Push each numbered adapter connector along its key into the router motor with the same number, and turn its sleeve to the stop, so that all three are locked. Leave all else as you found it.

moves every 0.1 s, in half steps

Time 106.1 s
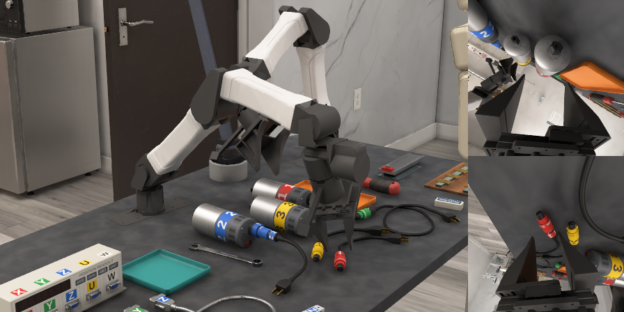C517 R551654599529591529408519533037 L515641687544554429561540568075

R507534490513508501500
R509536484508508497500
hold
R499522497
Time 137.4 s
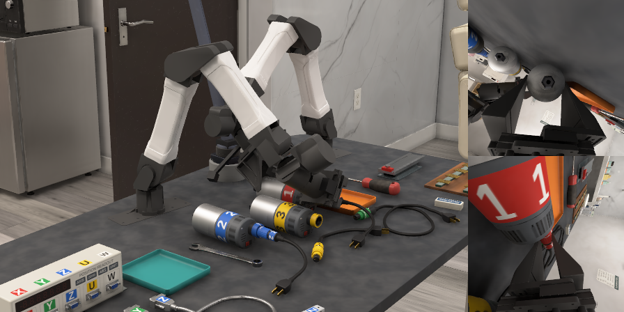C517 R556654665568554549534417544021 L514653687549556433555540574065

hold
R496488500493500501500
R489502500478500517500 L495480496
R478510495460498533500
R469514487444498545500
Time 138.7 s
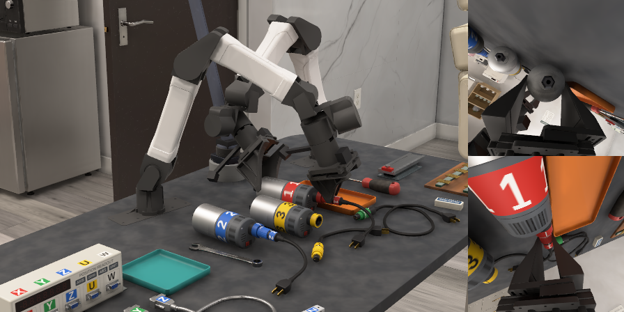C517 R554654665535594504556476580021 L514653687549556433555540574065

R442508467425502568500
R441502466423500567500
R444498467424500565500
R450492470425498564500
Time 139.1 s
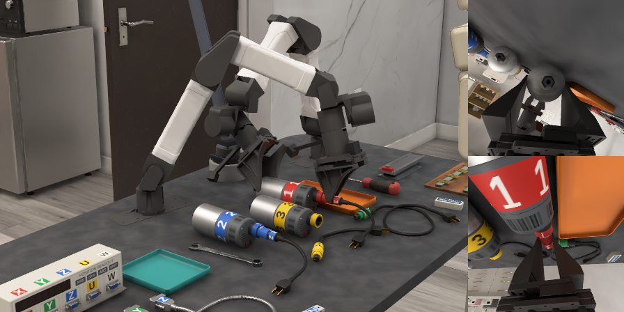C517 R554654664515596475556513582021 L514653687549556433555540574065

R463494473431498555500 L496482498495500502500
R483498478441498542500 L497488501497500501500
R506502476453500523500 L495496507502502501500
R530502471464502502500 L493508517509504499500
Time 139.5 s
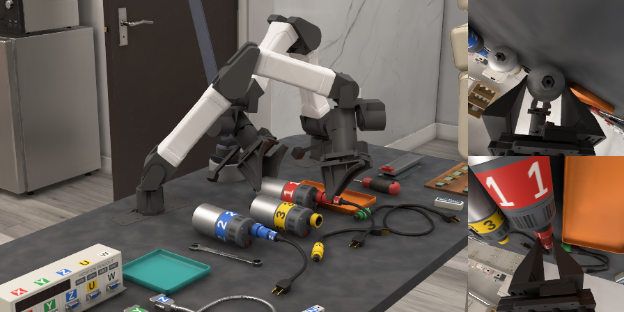C517 R554654664499588452549542576021 L514653687549556433554540574065

R529506478478502495500 L492504514506504501500
R509510495491502501500 L494488504500502500500
R497512503496500505500 L496480498496502498500
L496478498
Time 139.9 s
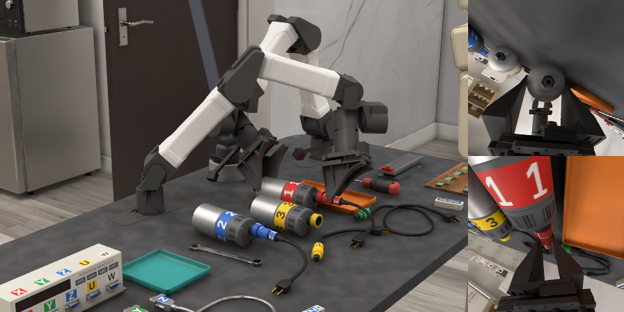C517 R554654664497586449548546575021 L514653687549556433554541574065

R495512502
R497512501
hold
hold
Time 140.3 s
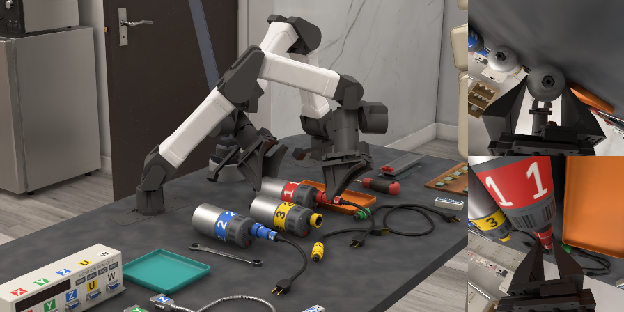C517 R554653664497586449548546575021 L514653687549556433554541574065

R497512501496502505513 L494478498496502500510
hold
hold
hold
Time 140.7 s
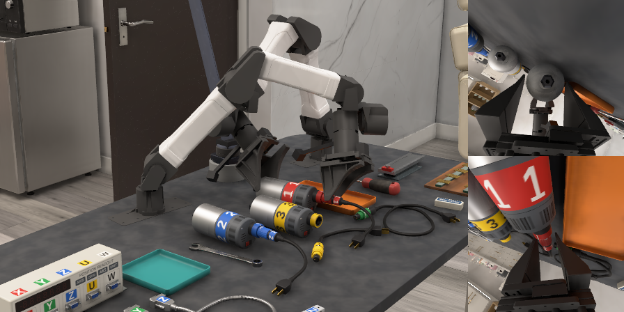C517 R553654664495586449548547574034 L514653687549556433554541574075

R501492503496500498500
R504462506497498492500
R502434512503490493500
R499408517511478494500
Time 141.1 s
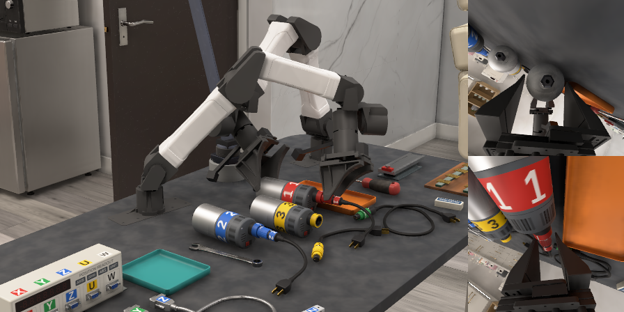C517 R553653664495586449547547575034 L514653687549556433554541574075

R501394503522456499500 L496480500496502498500
R505398474534430506500 L497480501
R504420441542410514500 L500472504
R498450414542398518500 L503458508496500500500
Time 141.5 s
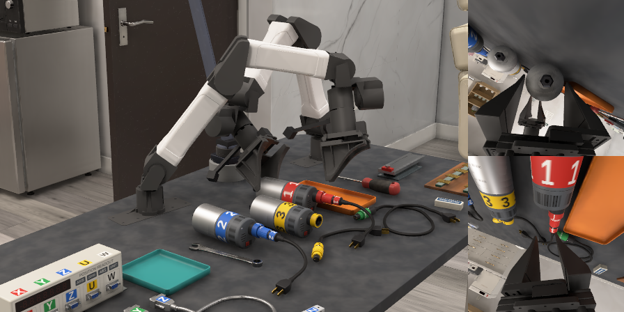C517 R553640661504592461525537590034 L514653687549556433554540574075

R492474397542394520500 L510442513498500499500
R483488402541390522500 L516426520499500497500
R487492409538386518500 L514410517501502498500
R498492412536382507500 L512394507504506500500
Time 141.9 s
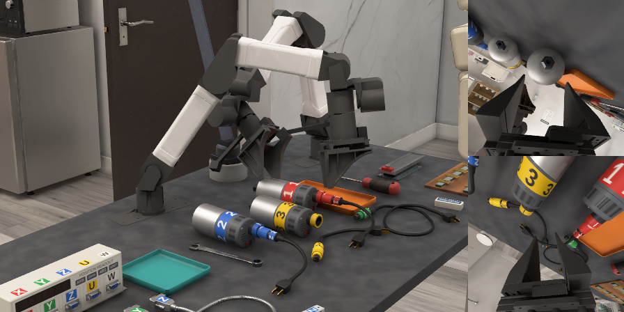C517 R550640645505598480481521596034 L516646689549557434555539574075

R503492412533380494500 L501396477504512502500
R502488409529382484500 L484412435502516505500
R498492412528384479500 L478436395501522507500
R495502420531388478500 L479460365497524507500
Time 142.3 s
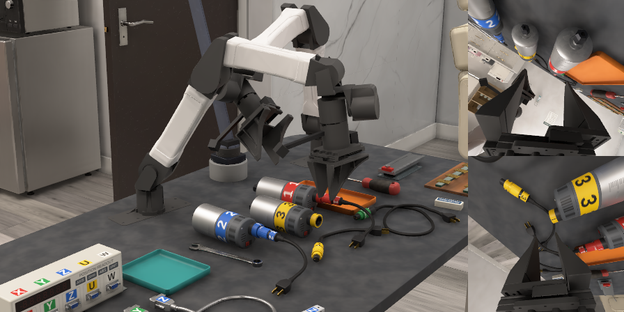C517 R547640630512599499440508579034 L516632681545557431557542571075

R493516425531390478500 L480484348493524506500
R490530426534394477500 L484504343490524502500
R484550430533402479500 L489522363
R480576435535418484500 L495540395
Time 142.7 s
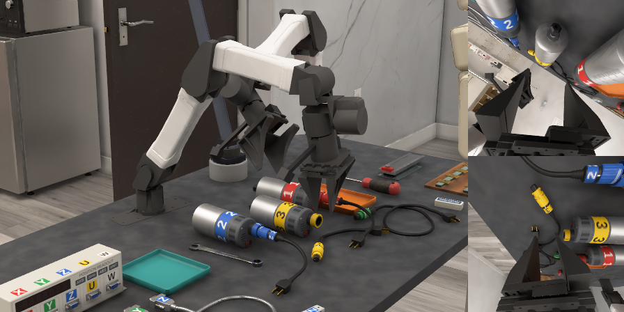C517 R544643616517597518413506549034 L517633661540555426561544566075

R483590447532440492500 L500552435498510499500
R488590462525464502500 L502562470503506497500
R493568480517480505500 L500558489
R501540494511490505500 L502552501
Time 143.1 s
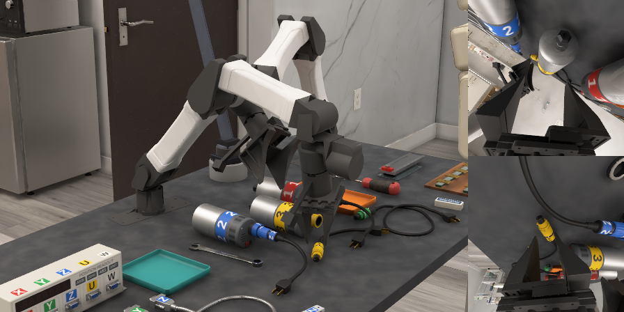C517 R541656609512594531406500535034 L517638655538554425563544564075

hold
R505506504504496500500 L502530501505502498500
L501522498504502500500
L501522498
hold
R509502504502492496500
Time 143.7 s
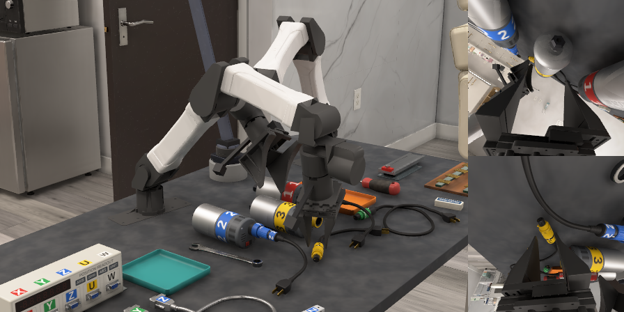C517 R541656609511594532406499534034 L517640656538554425563544564075

R519496506498484488500
R519502510498480488500
R512518514504484495500
R502534516507490503500
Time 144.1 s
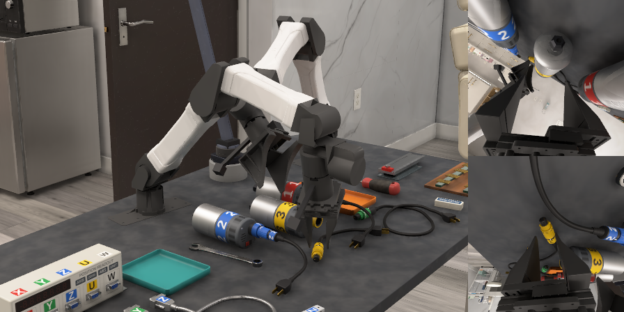C517 R542657609511594532404502529034 L517640656538554425563544564075

R497546512509494510500
R493552510507498514500
R494550508507498514500
hold
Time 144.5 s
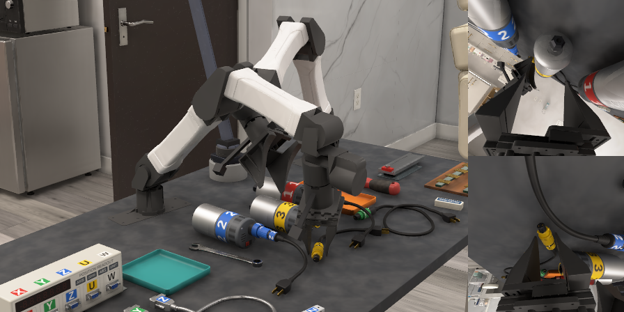C517 R541662610507594535404497527034 L517640656538554425563544564075

hold
hold
R500512504500498504467
hold
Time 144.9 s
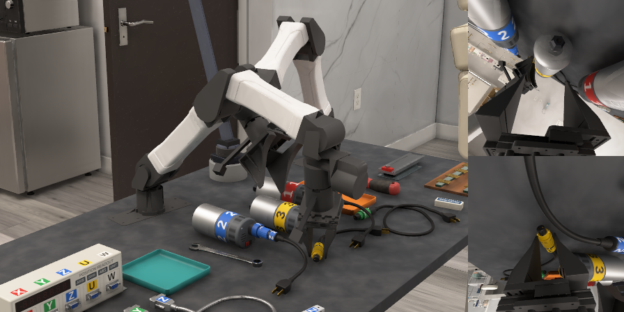C517 R541662610506594535404496527022 L517640656538554425563544564075

R501512503
hold
R502498494498500499500 L502524496
R506476481491500490500 L499530493503502499500
R504446471486500481500 L496538489502502501500
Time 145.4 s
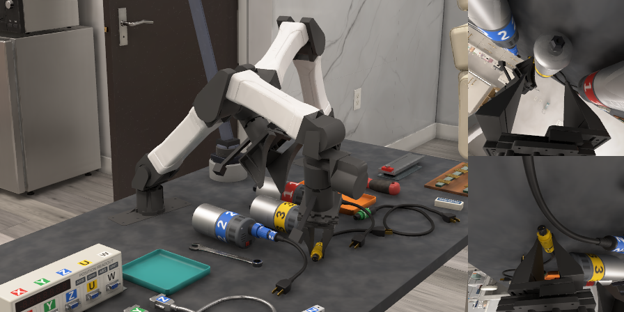C517 R541662610506594535404496527021 L517640656538554425563544564075

R498414469482498475500 L495546487
R482384471481502472500 L490548487
R461366475483510478500 L483548488501502503500
R457364484484524480500 L480542487499502502500
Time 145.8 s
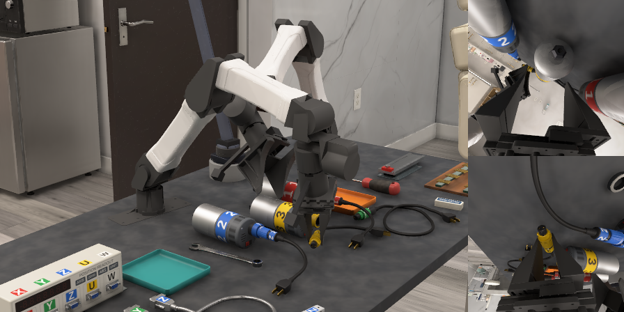C517 R540652607515595528404507529021 L516643654538554425563545564075

R467372495487542484500 L478534484497500503500
R482404506491560492500 L481532483
R499448508496574505500 L483532484
R512484512499588513500 L485532485
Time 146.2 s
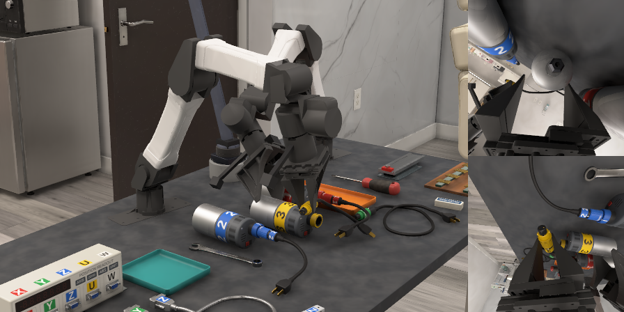C517 R536636606525595518412515546021 L515647653537554425563545563075

R525506517501598518500 L485530485
R539508521499606517500 L485526485497500501500
R549510519498610514500 L486524487
R551512518496612509500
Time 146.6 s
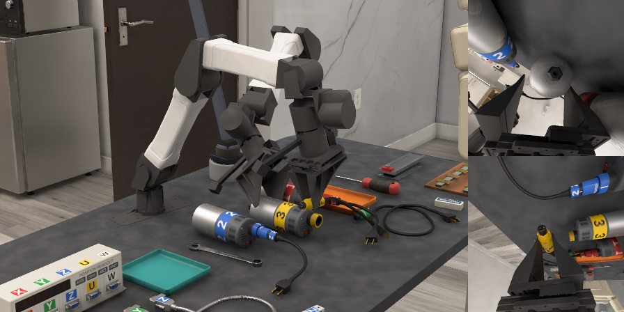C517 R539637611521597511436506577021 L514649652537554424563545563075

R551510518496614505500
R552510516496614500500
R557510514493614495500
R564512512493614491500
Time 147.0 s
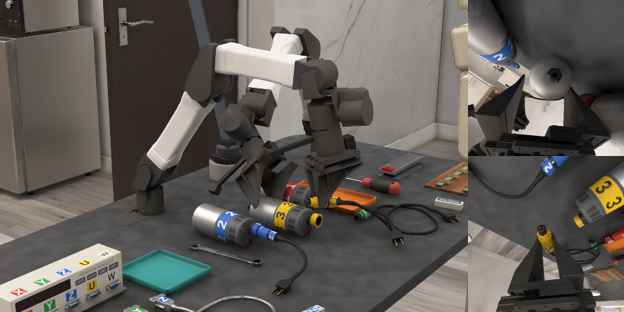C517 R543638615518598501477504597021 L514650651537554424563545563075

R570516515493612486500
R572512515493610480500
R572504515491608475500
R575498513492604468500
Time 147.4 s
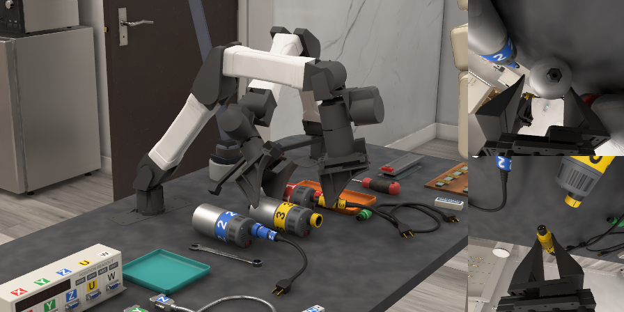C517 R549639619518598490523505597021 L514650651537554424563545563075

R579498508491600461500
R573518503490584463500
R555552499491564470500
R532562503492544477500
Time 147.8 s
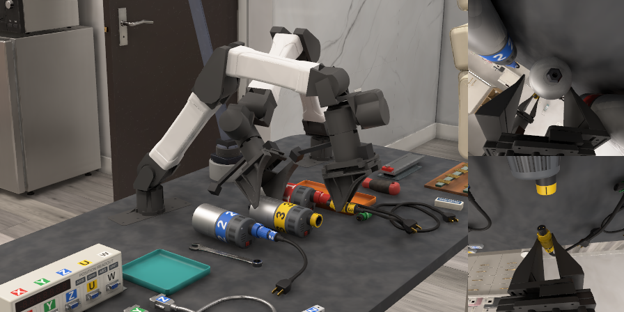C517 R554644622520596482558503581021 L514650651537553424563545563075

R506558507495528487500
R499536508496518489500
R507504503
hold
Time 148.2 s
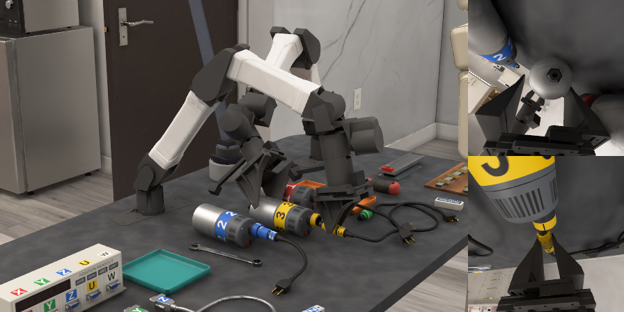C517 R550657625515597482566504575021 L514650651537553424563545563075

R527470492
R527468492489504485500
R523474492
hold
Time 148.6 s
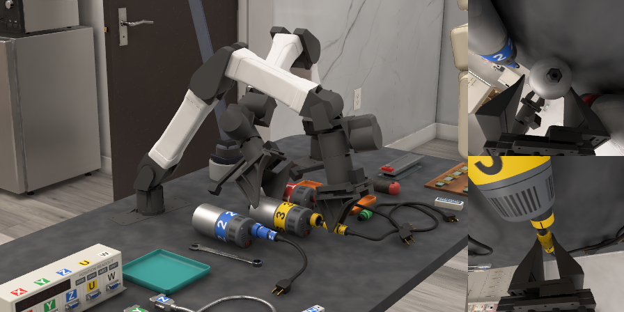C517 R551655625517597481567503575021 L514650651537553424563545563075

hold
hold
hold
hold
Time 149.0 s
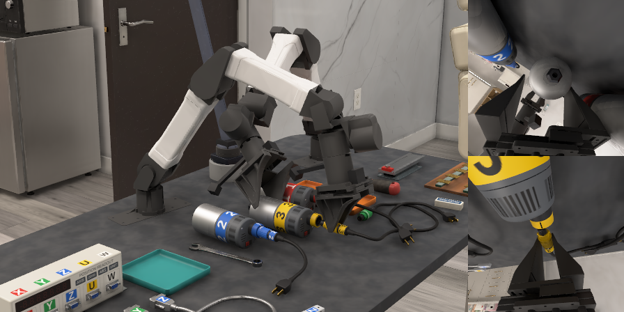C517 R551655625517597481567503574021 L514650651537553424563545563075

hold
hold
R499460487498496495500
R483438480503486499500
R467412466503474497500
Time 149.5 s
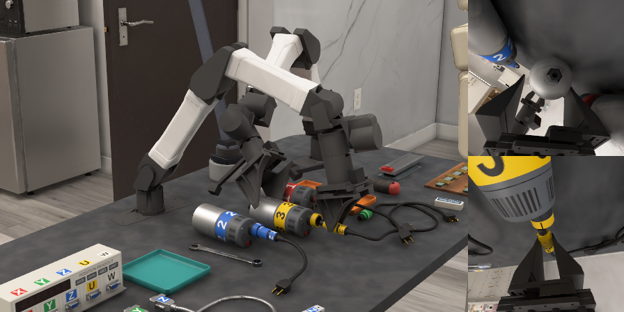C517 R550655624516597482566503575021 L514650651537553424563545563075

R455388452504464495500
R436392442503458493500
R417400440503452493500
R407406443502446490500
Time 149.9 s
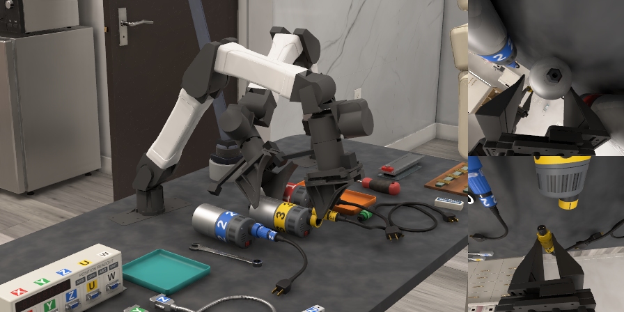C517 R543644617519597487554501584021 L514650651537553424563545563075

R407410443500444489500
R405414442500444489500
R405420442500448489500
R413432443499454491500
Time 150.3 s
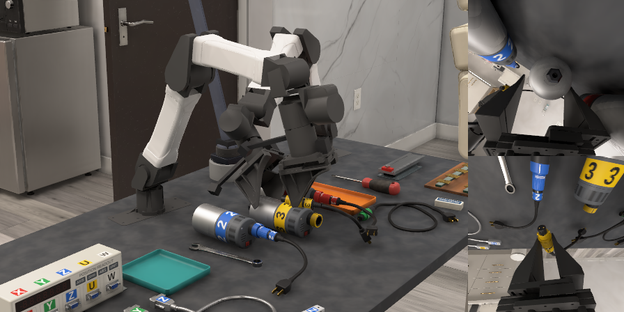C517 R529634608523597494535497593021 L514650651537553424563545563075

R425442446499462491500
R444460459501472494500
R462474471502480494500
R480484485
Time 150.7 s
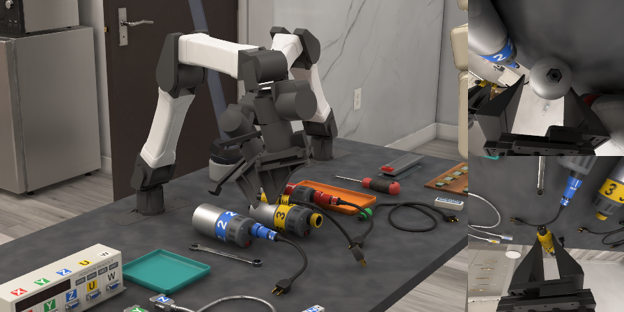C517 R518629600525597497525497597021 L514650651537553424563545563075

R494492493
hold
hold
hold
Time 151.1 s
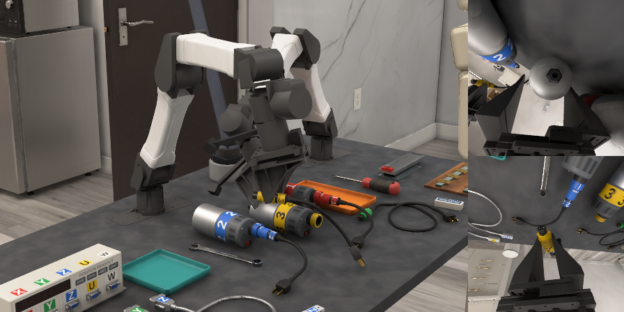C517 R517629599526597498522496598021 L514650651538553424563545563075

hold
hold
hold
hold
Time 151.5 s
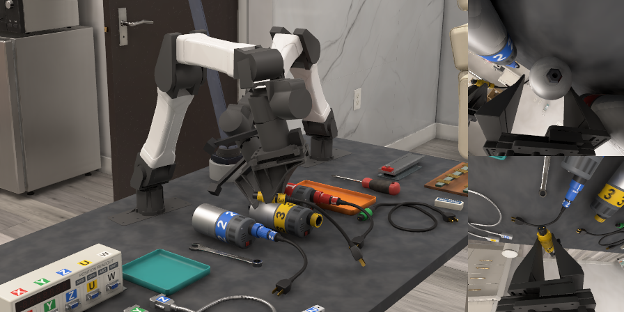C517 R517629599526597498521496598021 L514650651538553424563545563075

hold
hold
hold
hold
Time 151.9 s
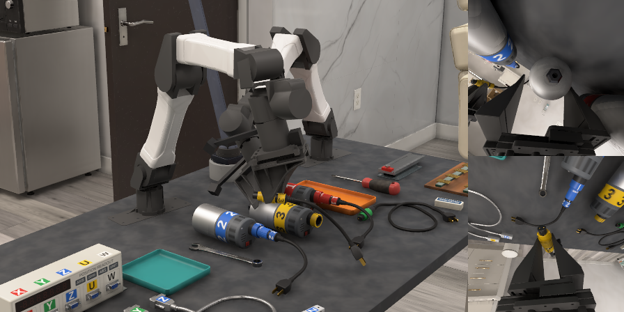C517 R517629599526597498521496598021 L514650651538553424563545563075

hold
hold
hold
hold
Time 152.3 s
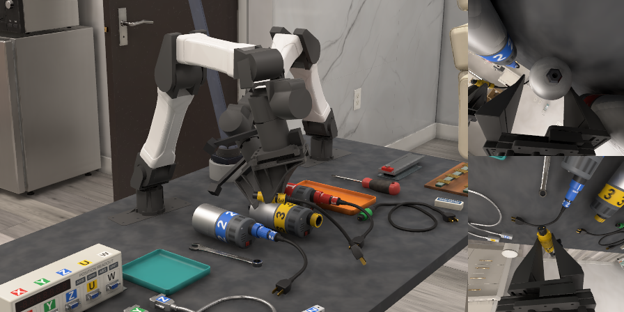C517 R517629599526597498521496598021 L514650651538553424563545563075

hold
hold
hold
hold
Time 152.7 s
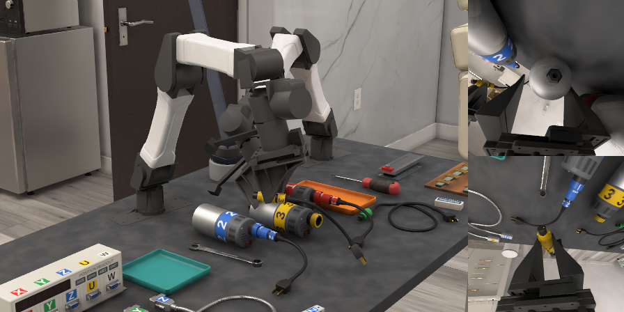C517 R517629599526597498521496598021 L514650651538553424563545563075

R524496495492522494500 L491518496502500501494
R543500492484546491500
R564522499484568491500 L490514493
R580544512485582494500
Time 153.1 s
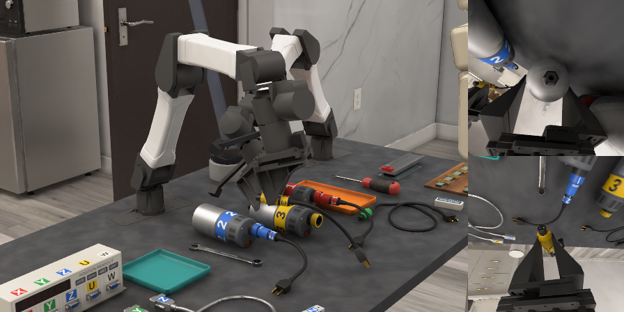C517 R520631599525597494532498595021 L514651652538554425563544564069

R593554527490580493500 L491512496
R604556536494570493500 L492514499502500501500
R619554547497558492500 L493518501504498500500
R629558560501548494500 L495522502505498498500
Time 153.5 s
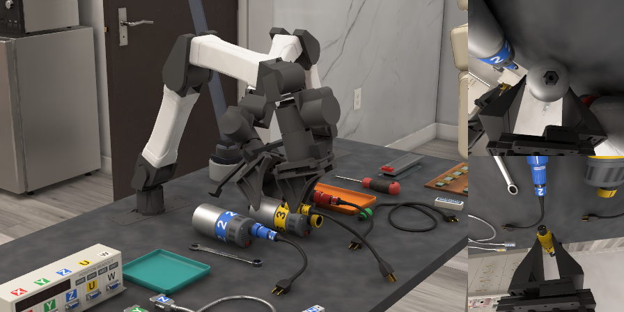C517 R532637606523596484558499581021 L514651652538554425563544564069

R635570571504538495500 L494524504508496497500
R636570573503528493500 L494524504
R615560567498520488500 L494524504
R583550555495512487500
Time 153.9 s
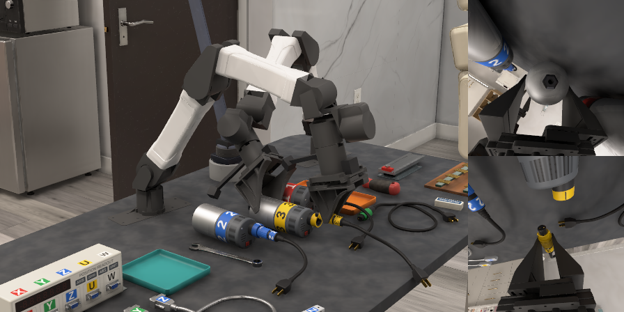C517 R550648619521597485567497574021 L513652651539555426562543565069

R543534542495506491500 L495518502
R510524533
R493512521
hold
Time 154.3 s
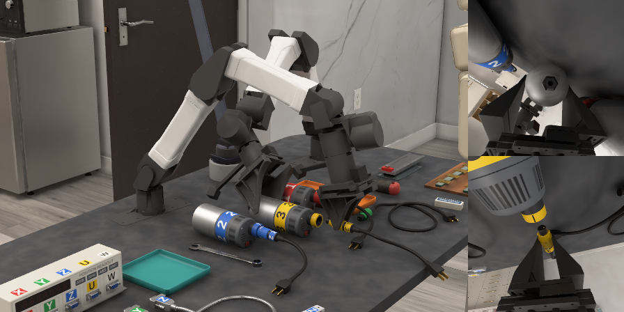C517 R553655625522596485567496574021 L513653651539556426562543565069

R502478501494502493500
hold
hold
hold
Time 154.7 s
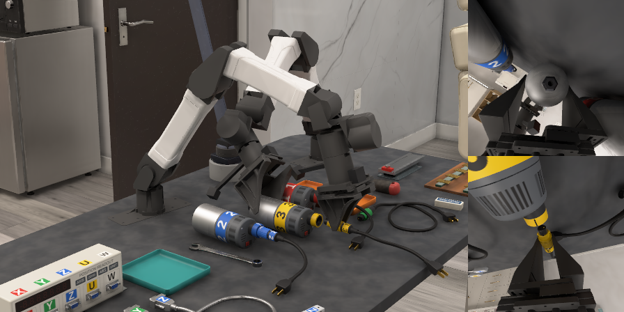C517 R553655625523596485568496573021 L513653651539556426562543565069

hold
hold
R500482500494498498500 L497514503503498497460
R496484500493496501500 L497514503503498497460
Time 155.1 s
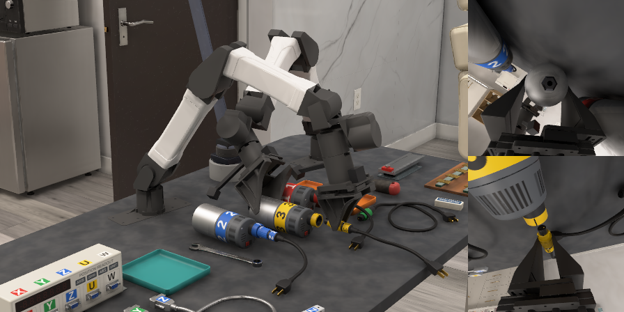C517 R553655625523596484568496573021 L513653652539556427562543565066

R489484504492494503500 L497514501503498497490
R483484508491494505500 L497514501503498497490
R481484514492492508500 L497514501502498496490
R480484516
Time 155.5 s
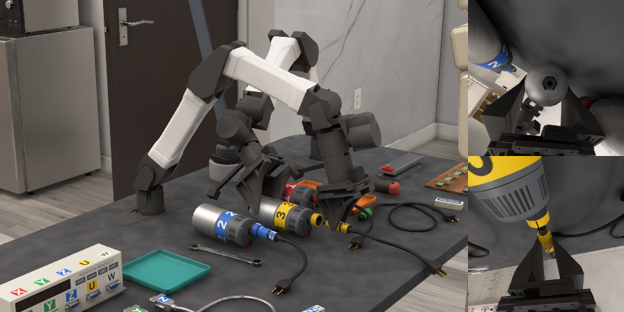C517 R552655626521596483567499575021 L513653651539556427562542566066

R483484514
hold
R486484507
hold
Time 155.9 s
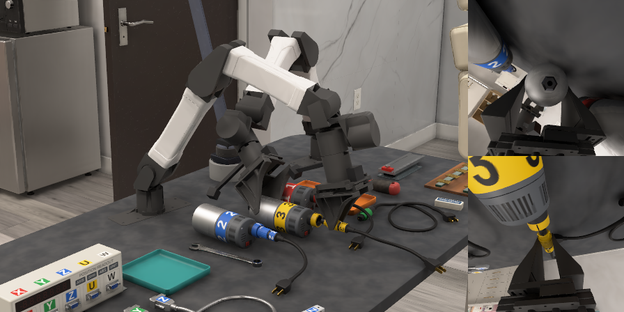C517 R552655627520596482566500575021 L513653651539556427562542566066

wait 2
R498482506499496497500
R503484508499496493500
R499486513502494494500
R490490519503496497500
R480492526506498501500
R474492530506500502500
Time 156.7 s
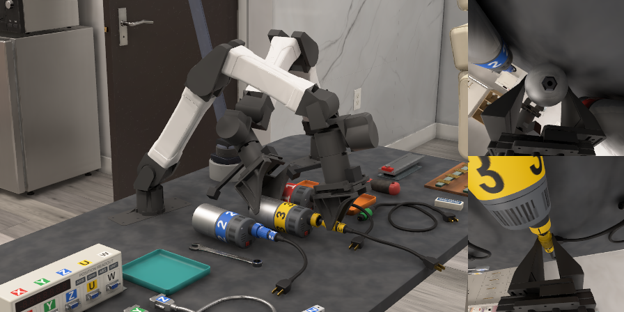C517 R550656628520597483566500575021 L513653651539556427562542566066

R472490529507500505500
R475488528505500504500
R481488524505500504500
hold
